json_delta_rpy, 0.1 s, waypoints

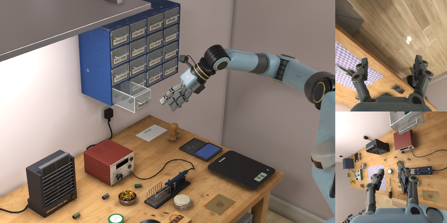R 510 -459 359, 69 -4 -73, -63 -52 -57, 38. L 614 241 167, -2 0 -100, 0 100 0, 104. Camera 691 1149 1223, -10 -87 -48, -99 10 3

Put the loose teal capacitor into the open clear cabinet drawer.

{"right": {"position": {"x": 15.0, "y": 4.4, "z": -18.4}, "rotation": {"roll": 8.0, "pitch": -1.7, "yaw": -2.6}}, "left": {"position": {"x": 0.1, "y": 0.0, "z": -0.2}}}
